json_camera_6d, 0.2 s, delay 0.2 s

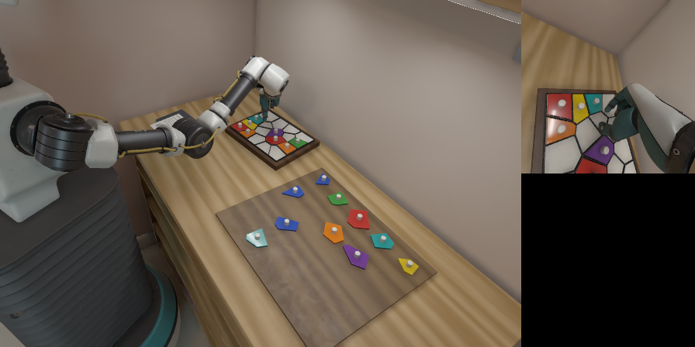R 14 -214 1261, -4 73 68, -8 -68 73, 11, tips 15 28 124, 15 65 126, 6 43 74, -10 40 66, -21 39 59. Base. Camera 772, 4 -73 -68
{"arm": {"position": [0.014, -0.214, 1.261], "rotation": [-0.996, 0.021, -0.085, -0.077, -0.682, 0.727], "gripper": 0.011, "thumb": [0.015, 0.028, 0.124], "index": [0.015, 0.065, 0.126], "middle": [0.006, 0.043, 0.074], "ring": [-0.010, 0.040, 0.066], "little": [-0.021, 0.039, 0.059]}, "base": [0.000, 0.000, 0.000]}

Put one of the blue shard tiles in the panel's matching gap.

{"arm": {"position": [0.069, -0.149, 1.191], "rotation": [-0.922, -0.293, 0.255, 0.386, -0.615, 0.688], "gripper": 0.011, "thumb": [0.016, 0.028, 0.124], "index": [0.015, 0.065, 0.125], "middle": [0.006, 0.043, 0.074], "ring": [-0.010, 0.040, 0.066], "little": [-0.021, 0.039, 0.059]}, "base": [0.000, 0.000, 0.000]}
